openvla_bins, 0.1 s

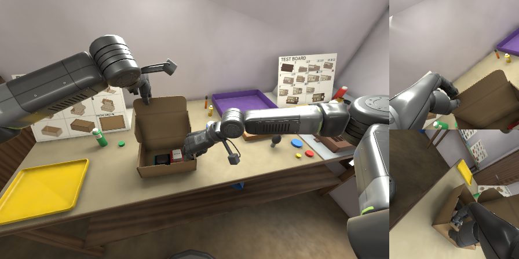R -1 103 582, -7 50 86, -98 11 -14, 4, tips 14 38 123, 21 56 125, 7 56 124, -10 43 56, -22 42 51. L -164 -101 504, -5 58 81, 17 80 -57, 0, tips 15 -39 125, 24 -53 126, 6 -54 125, -10 -40 66, -21 -39 59. Base. Camera 541, 2 -73 -69

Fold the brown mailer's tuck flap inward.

128 128 128 128 128 128 0 128 128 128 128 128 128 128 128 128 128 128 128 128 128 128 128 128 128 128 128 128 0 128 128 128 128 128 128 128 128 128 128 128 128 128 128 128 128 128 128
